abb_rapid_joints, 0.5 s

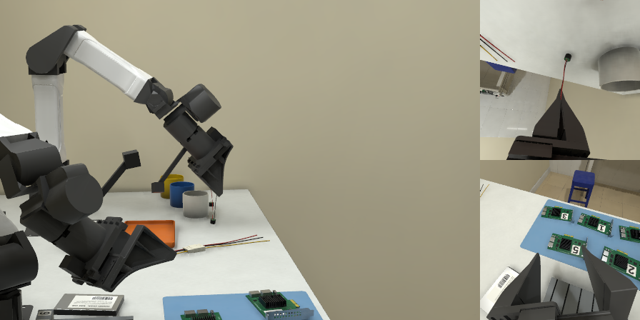R joints -47 -45 155 42 46 113, 290 -330 123, 74 23 -63, 44 -88 20, 75. L joints 13 0 123 16 108 18, 443 254 73, 67 16 -72, -21 98 2, 0. Camera 261 -1464 478, 13 97 -19, 99 -13 1
T_ROB_R: MoveAbsJ [-47.1,-44.7,154.7,41.8,45.6,112.7], vmax, fine, tool0;
T_ROB_R: g_MoveTo 75.0;
T_ROB_L: MoveAbsJ [12.6,0.3,123.1,16.0,107.6,17.5], vmax, fine, tool0;
T_ROB_L: g_MoveTo 0.0;

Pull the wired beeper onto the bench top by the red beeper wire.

T_ROB_L: MoveAbsJ [12.8,1.3,125.2,10.0,107.8,17.5], vmax, fine, tool0;
